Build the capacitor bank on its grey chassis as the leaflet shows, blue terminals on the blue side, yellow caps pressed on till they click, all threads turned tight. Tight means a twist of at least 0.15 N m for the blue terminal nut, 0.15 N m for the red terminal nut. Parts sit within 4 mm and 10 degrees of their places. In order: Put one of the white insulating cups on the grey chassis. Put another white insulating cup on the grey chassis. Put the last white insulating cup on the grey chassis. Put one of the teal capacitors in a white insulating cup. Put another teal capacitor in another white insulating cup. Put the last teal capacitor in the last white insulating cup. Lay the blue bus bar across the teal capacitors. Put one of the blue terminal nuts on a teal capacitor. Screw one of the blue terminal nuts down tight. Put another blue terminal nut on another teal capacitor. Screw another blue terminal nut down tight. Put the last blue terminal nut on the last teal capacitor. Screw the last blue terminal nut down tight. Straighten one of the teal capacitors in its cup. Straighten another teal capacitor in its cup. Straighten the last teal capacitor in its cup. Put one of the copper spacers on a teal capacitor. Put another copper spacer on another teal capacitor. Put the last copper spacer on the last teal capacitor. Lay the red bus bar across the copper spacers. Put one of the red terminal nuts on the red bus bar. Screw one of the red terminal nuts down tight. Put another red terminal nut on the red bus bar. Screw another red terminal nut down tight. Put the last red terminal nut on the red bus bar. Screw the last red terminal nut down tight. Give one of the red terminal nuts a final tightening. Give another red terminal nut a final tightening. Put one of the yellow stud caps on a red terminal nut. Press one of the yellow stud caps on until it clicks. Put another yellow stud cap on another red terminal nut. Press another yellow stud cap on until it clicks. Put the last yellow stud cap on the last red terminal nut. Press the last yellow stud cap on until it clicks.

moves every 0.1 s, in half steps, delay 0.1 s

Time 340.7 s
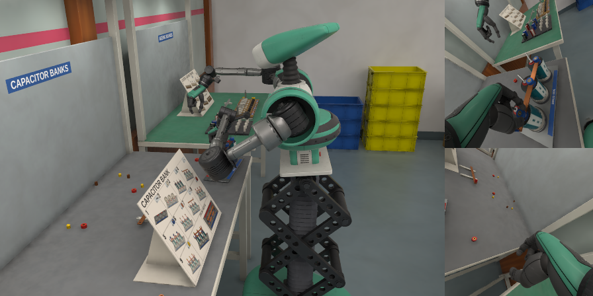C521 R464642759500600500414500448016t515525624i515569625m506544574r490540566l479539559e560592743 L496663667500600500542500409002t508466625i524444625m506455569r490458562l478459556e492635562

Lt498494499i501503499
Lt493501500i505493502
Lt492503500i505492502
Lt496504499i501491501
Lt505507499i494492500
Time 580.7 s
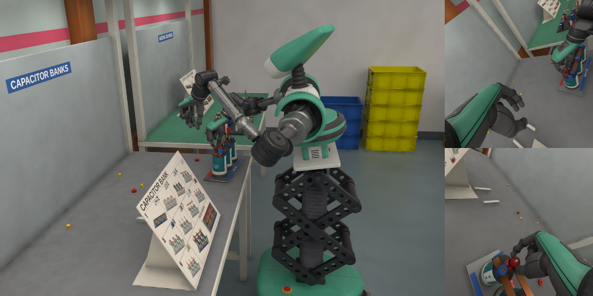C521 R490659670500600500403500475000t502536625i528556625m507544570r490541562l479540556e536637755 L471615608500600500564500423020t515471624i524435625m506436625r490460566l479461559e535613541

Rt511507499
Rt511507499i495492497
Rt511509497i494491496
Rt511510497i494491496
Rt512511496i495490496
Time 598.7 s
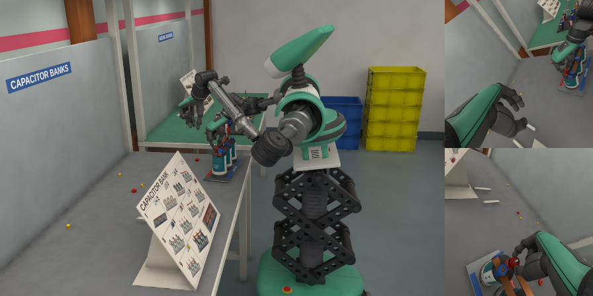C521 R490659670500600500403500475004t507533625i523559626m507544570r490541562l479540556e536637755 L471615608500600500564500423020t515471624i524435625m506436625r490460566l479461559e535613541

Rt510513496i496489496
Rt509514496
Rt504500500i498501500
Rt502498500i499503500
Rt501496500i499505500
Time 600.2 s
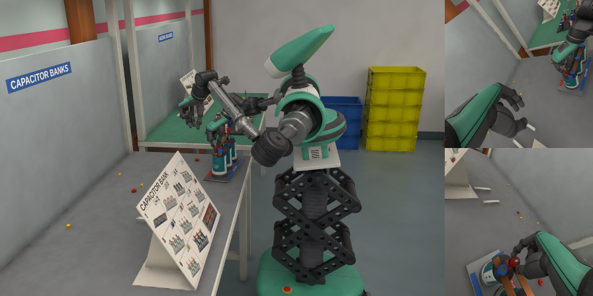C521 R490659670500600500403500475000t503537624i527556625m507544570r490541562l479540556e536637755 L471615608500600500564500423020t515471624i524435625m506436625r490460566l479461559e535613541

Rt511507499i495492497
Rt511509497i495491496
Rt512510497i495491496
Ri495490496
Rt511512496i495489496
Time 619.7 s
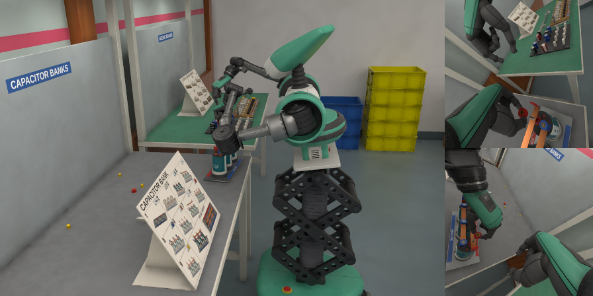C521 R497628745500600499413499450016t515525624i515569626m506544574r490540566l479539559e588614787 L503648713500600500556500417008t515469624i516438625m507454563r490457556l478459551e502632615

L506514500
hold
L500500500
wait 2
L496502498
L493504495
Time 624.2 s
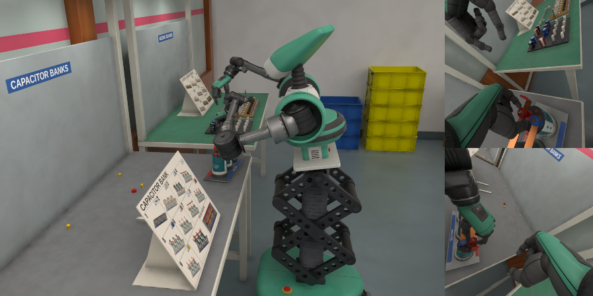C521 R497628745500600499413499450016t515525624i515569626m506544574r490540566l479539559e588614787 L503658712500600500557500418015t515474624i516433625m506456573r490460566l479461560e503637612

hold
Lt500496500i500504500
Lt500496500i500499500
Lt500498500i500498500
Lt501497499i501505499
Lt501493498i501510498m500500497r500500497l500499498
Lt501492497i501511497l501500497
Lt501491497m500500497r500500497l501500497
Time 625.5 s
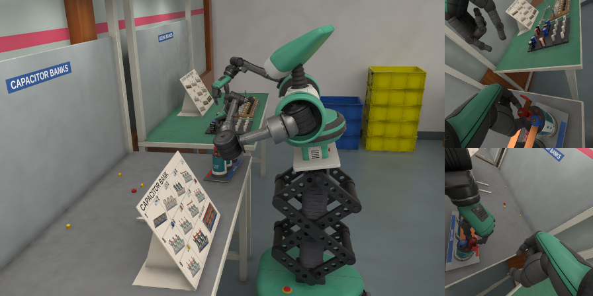C521 R497628745500600499413499450016t515525624i515569626m506544574r490540566l479539559e588614787 L503659712500600500557500418007t515467624i515435625m507456568r490460560l479460554e503637612

Lm500500497r500499498l500500498
hold
hold
Lt501491498m500499498r500499498l500499499
hold
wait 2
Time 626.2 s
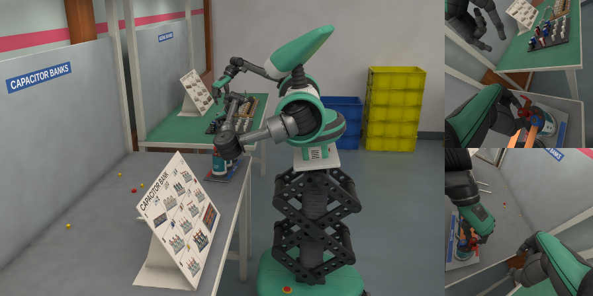C521 R497628745500600499413499450016t515525624i515569626m506544574r490540566l479539559e588614787 L503659712500600500557500418007t515467624i515435625m507455563r490458556l478459551e503637612

hold
Lt501494498i501506498m500500501r500500501l500500501
Lt500504500i500496500m500500502r500501502l500501502
Lt500505500i500495500m500500503r500501503
Lm500500503l501500502
Lr500500502l501500502
Lm500500502
Lt500499500i500502500r500500501
Lt500494499i500506499r500500501l500500501
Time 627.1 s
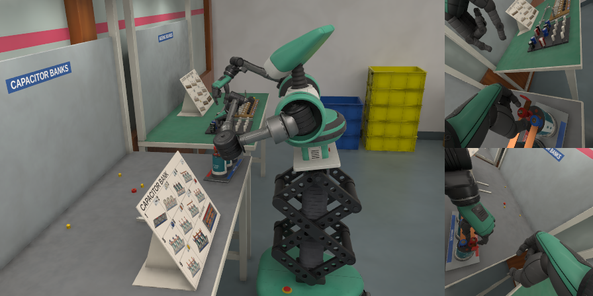C521 R497628745500600499413499450016t515525624i515569626m506544574r490540566l479539559e588614787 L503658712500600500557500418015t515472624i515430625m507455567r491459560l479460555e503637612

Lt501487498i501512498m500500501
Lt501484497i502515497r500500501
Lt498487497i502514497m500500501l500500501
Lt498487496i503514496m500500501
Lt498487496i504514496
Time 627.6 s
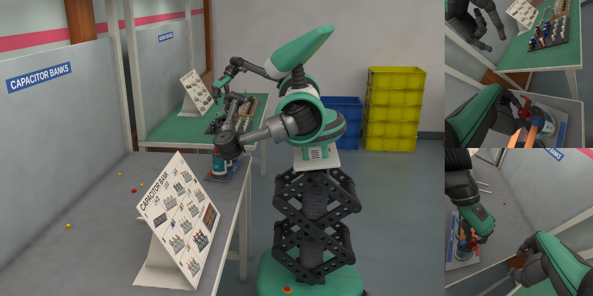C521 R497628745500600499413499450016t515525624i515569626m506544574r490540566l479539559e588614787 L503658712500600500557500418006t514467624i515435625m507456568r491459561l478460556e503637612

L500500500t498486496
Li504515496m500500501
Lt499484497r500500501
Li502515496
Lt501483497i501515496
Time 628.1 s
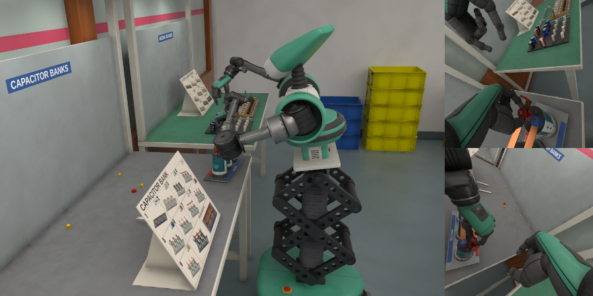C521 R497628745500600499413499450016t515525624i515569626m506544574r490540566l479539559e588614787 L503658712500600500557500418003t507465624i522437625m507456570r491459562l478460556e503637612

Li500515495
Lt497499500i503502500
Lt496502500i504498500
Lt496503500
Lt500505500i500495500
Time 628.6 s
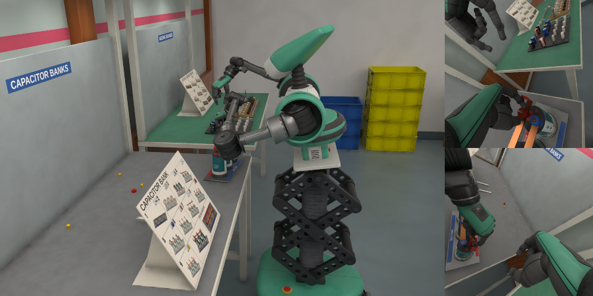C521 R497628745500600499413499450016t515525624i515569626m506544574r490540566l479539559e588614787 L503658712500600500557500418000t500463624i529440625m507456570r491459562l478460556e503637612

Lt507507500i494492500
Lt512508500i489491500
Lt513506500i489494500
Lt508499499i493502499
Lt504491498i498510498
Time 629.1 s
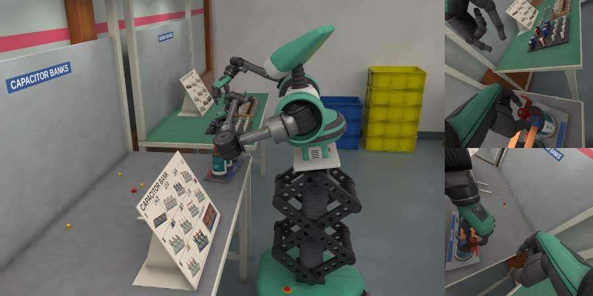C521 R497628745500600499413499450016t515525624i515569626m506544574r490540566l479539559e588614787 L503659713500600500557500418013t513471624i517431625m507456570r491459562l478460556e503637612

Lt502485497i501515497
Lt499486497i502514497
Lt498487497
Lt498487496
Lt498486496i503514496
Lt498485496i504514496
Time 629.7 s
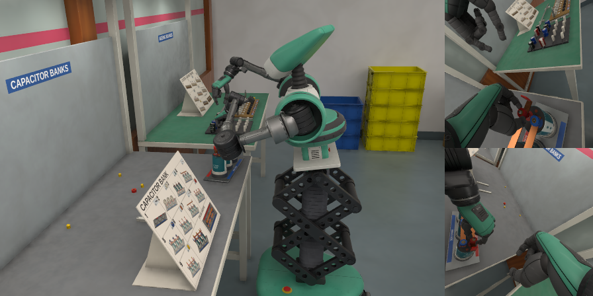C521 R497628745499600499413499450016t515525624i515569626m506544574r490540566l479539559e588614787 L503658713500600500557500418006t512467624i516435625m507456570r491459562l478460556e503637612

Li504515496
Lt499484497i503515496
Lt501484497i502515495
Lt503484497i500515495
Lt498498500i503502500
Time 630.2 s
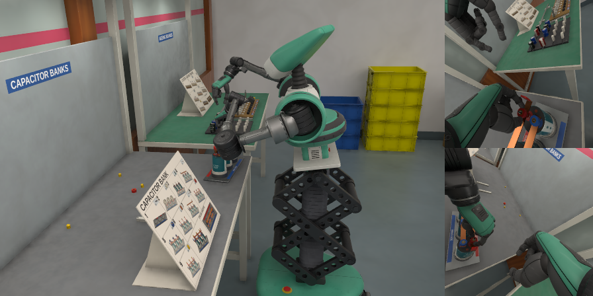C521 R497628745499600499413499450016t515525624i515569626m506544574r490540566l479539559e588614787 L503658712500600500557500418000t504462624i525439625m507456570r491459562l478460556e503637612

Lt497502500i503499500
Lt496503500i504498500
Lt498504500i501496500
Lt504506500i497493500
Lt511507500i491492500
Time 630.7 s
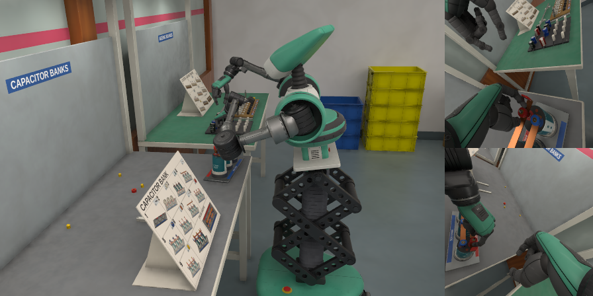C521 R497628745500600499413499450016t515525624i515569626m506544574r490540566l479539559e588614787 L503658712500600500557500418003t500465624i528439625m507456570r491459562l478460556e503637612

Lt513506500i488494500
Lt510502500i491499500
Lt505495499i496506499
Lt503487498i500513498
Lt501485497i501515497
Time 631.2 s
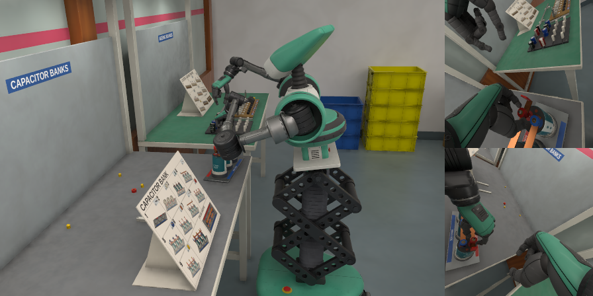C521 R497628745500600499413499450016t515525624i515569626m506544574r490540566l479539559e588614787 L503658712500600500557500418008t515468624i516434625m507456570r491459562l478460556e503637612

Lt498487497
Lt498487496i503514496
Lt498486496
Li504514495
Lt498485496i504515495
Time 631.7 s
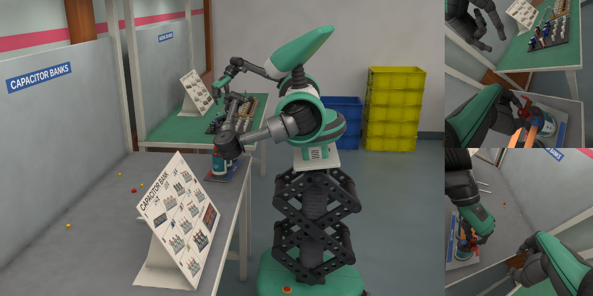C521 R497628745500600499413499450016t515525624i515569626m506544574r490540566l479539559e588614787 L503658713500600500557500418006t512466624i517435625m507456570r491459562l478460556e503637612

Lt499484497i504515496
Lt500484497
Lt502484497i500515496
hold
Lt497500500i503501500
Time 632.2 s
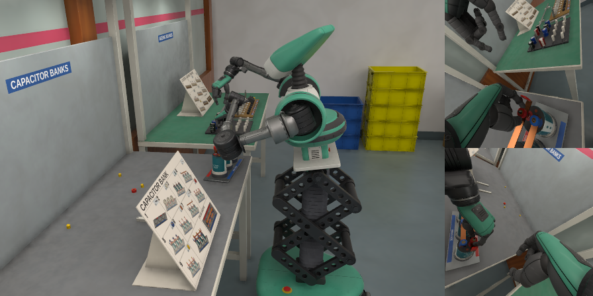C521 R497628745499600499413499450016t515525624i515569626m506544574r490540566l479539559e588614787 L503658712500600500557500418000t504462624i525439625m507456570r491459562l478460556e503637612

Lt495503500i505499499
Lt497503500i504498499
Lt501505500i499495500
Lt508507500i493492500
Lt513507500i488492500
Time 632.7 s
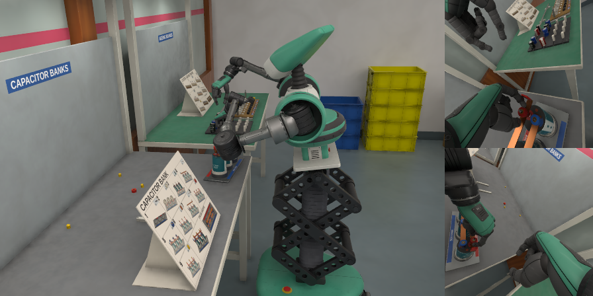C521 R497628745500600499413499450016t515525624i515569626m506544574r490540566l479539559e588614787 L503658712500600500557500418005t501466624i528437625m507456570r491459562l478460556e503637612

Lt512504500i489497500
L500500500t507498499i494503499
Lt504490498i499510498
Lt502485497i501514497
Lt499487497i502514497
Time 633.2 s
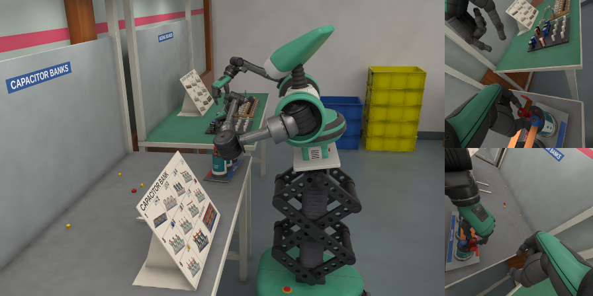C521 R497628745500600499413499450016t515525624i515569626m506544574r490540566l479539559e588614787 L503659712500600500557500418007t515467624i516435624m507456570r491459562l478460556e503637612

Lt498487497
Lt498487496i503514496
Lt498486496i503514496
Lt499485496i504514496
Lt499484497i504515496
Lt500484497
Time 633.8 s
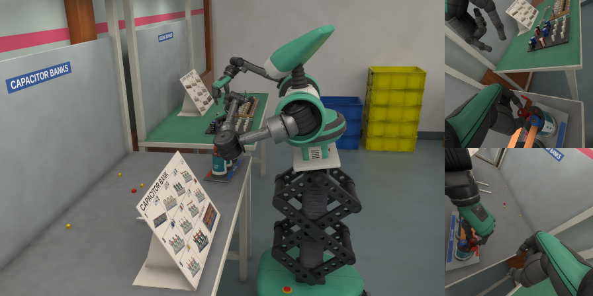C521 R497628745500600499413499450016t515525624i515569626m506544574r490540566l479539559e588614787 L503658713500600500557500418005t510466624i519436625m507456570r491459562l478460556e503637612

Lt501484497i501515496
Lt503485497i499515496
Lt497499500i502502500
Lt497502500i504499500
Lt496503500i504498499
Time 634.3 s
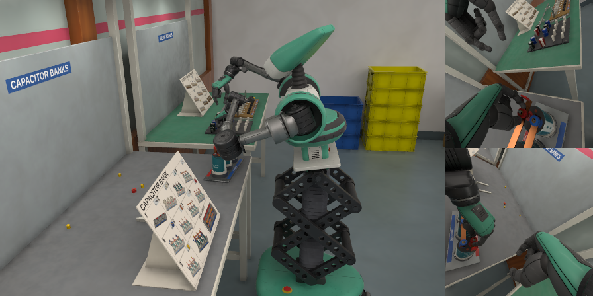C521 R497628745499600499413499450016t515525624i515569626m506544574r490540566l479539559e588614787 L503658713500600500557500418000t502462624i526440625m507456570r491459562l478460556e503637612

Lt499504500i501496500
Lt505507500i495492500
Lt512507500i490491500
Lt513506500i488494500
Lt509501500i492500500
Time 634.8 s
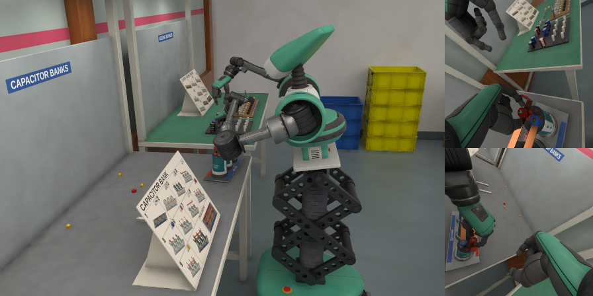C521 R497628745500600499413499450016t515525624i515569626m506544574r490540566l479539559e588614787 L503659713500600500557500418011t508470624i521432625m507456570r491459562l478460556e503637612

Lt505493499i497508499
Lt502486497i500514497
Lt501485497i501514497
Lt498487496i502514496
Lt498487496i503514496
Lt498486496i504514496
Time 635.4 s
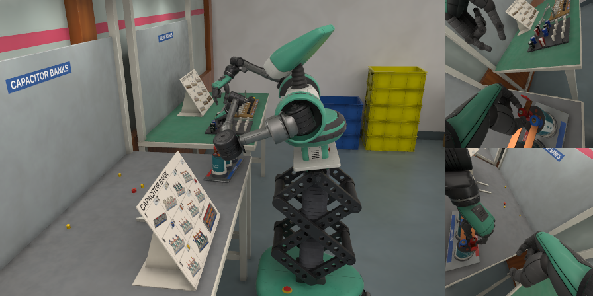C521 R497628745500600499413499450016t515525624i515569626m506544574r490540566l479539559e588614787 L503659713500600500557500418007t513467624i515435625m507456570r491459562l478460556e503637612

Lt498486496i504514496
Lt498485497i504515496
Lt499484497i503515496
Lt500484497i502515496
Lt502484497i500515496
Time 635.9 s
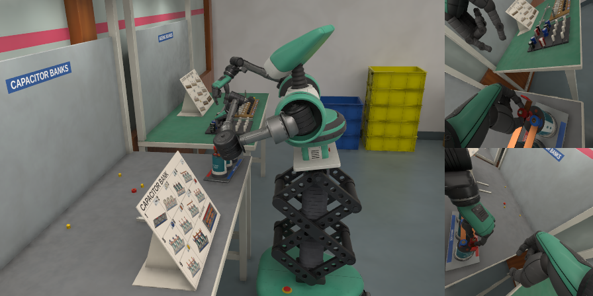C521 R497628745499600499413499450016t515525624i515569626m506544574r490540566l479539559e588614787 L503658713500600500557500418002t505464624i523438625m507456570r491459562l478460556e503637612

hold
Lt497501500i503500500
Lt496503500i505498499
Lt498504500i503496499
Lt503506500i498493500
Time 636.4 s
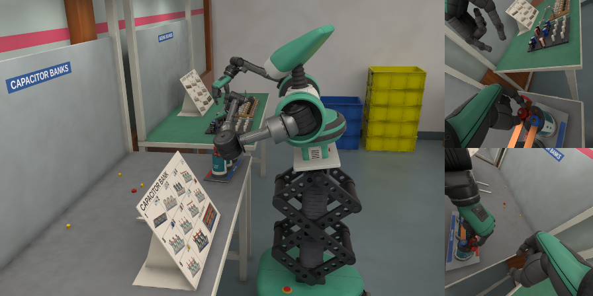C521 R497628745499600499413499450016t515525624i515569626m506544574r490540566l479539559e588614787 L503659712500600500557500418000t500462624i528440625m507456570r491459562l478460556e503637612

Lt510508500i492491500
Lt513507500i488493500
Lt511503500i490498500
Lt506496499i495505499
Lt503488497i499512498
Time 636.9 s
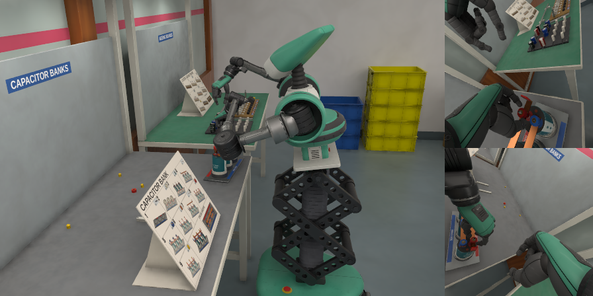C521 R497628745500600499413499450016t515525624i515569626m506544574r490540566l479539559e588614787 L503659713500600500557500418012t514471624i516431625m507456570r491459562l478460556e503637612

Lt501485496i501515497
Lt498487497i502514497
Lt498487497
Lt498486496i504514496
Lt498486496i504514496
Lt498485496i504515495
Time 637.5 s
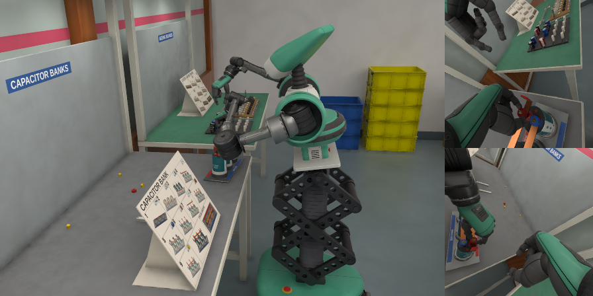C521 R497628745499600499413499450016t515525624i515569626m506544574r490540566l479539559e588614787 L503658713500600500557500418006t512467624i517435625m507456570r491459562l478460556e503637612

Lt499484497i503515496
Lt500484497i502515496
Li500515496
Lt504485497
Lt498500500i503501499
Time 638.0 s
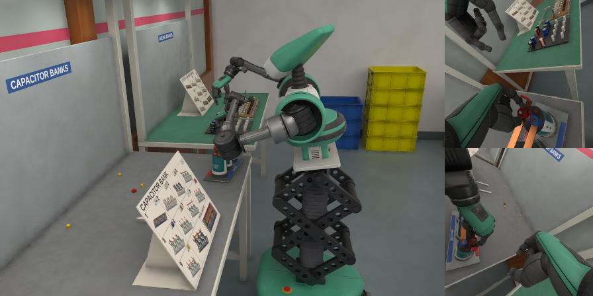C521 R497628745499600499413499450016t515525624i515569626m506544574r490540566l479539559e588614787 L503658713500600500557500418000t504462624i525439625m507456570r491459562l478460556e503637612

Lt496502500i505499499
Lt496503500i504498499
Lt500505500i500495500
Lt507507500i494492500
Lt512508500i489492500
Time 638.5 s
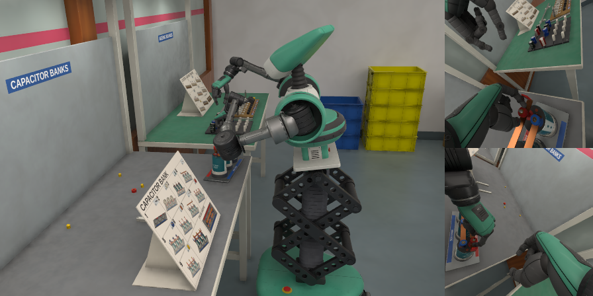C521 R497628745500600499413499450016t515525624i515569626m506544574r490540566l479539559e588614787 L503659712500600500557500418002t500464624i529439624m507456570r491459562l478460556e503637612

L501500502t512506500i488495500
Lt508499500i493502500
Lt504491499i498509499
Lt502485497i501515497
Lt499486497i502514497
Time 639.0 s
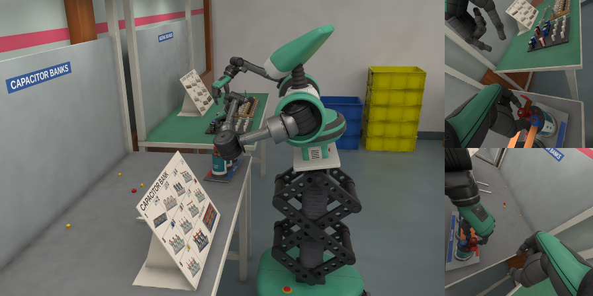C521 R497628745500600499413499450016t515525624i515569626m506544574r490540566l479539559e588614787 L503659712500600500557500418009t514468624i516434624m507456570r491459562l478460556e503637612

Li502514497
Lt499487496i503514496
Lt499486496i504514496
Lt498485496
Li503515495
Lt499484497i502515496
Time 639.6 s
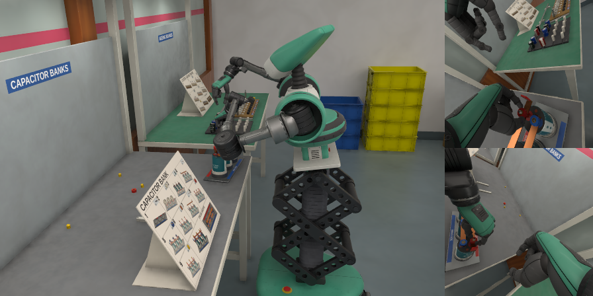C521 R497628745500600499413499450016t515525624i515569626m506544574r490540566l479539559e588614787 L503659713500600500557500418005t510466624i520436625m507456570r491459562l478460556e503637612

Lt501484497i502516496
Lt503484497
Lt498498500i503502500
Lt497502500i503499499
Lt496503500i504498499
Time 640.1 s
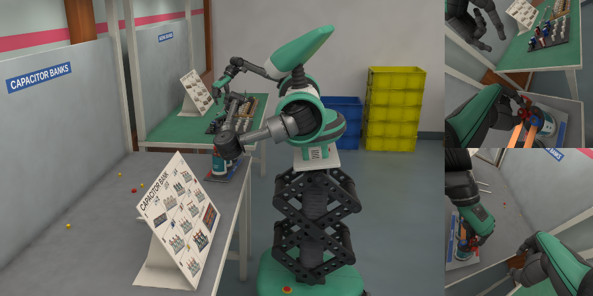C521 R497628745499600499413499450016t515525624i515569626m506544574r490540566l479539559e588614787 L503659712500600500557500418000t502461624i527440625m507456570r491459562l478460556e503637612

Lt498504500i501496500
Lt504506500i496493500
Lt511508500i491492500
Lt513506500i488494500
Lt510502500i491499500
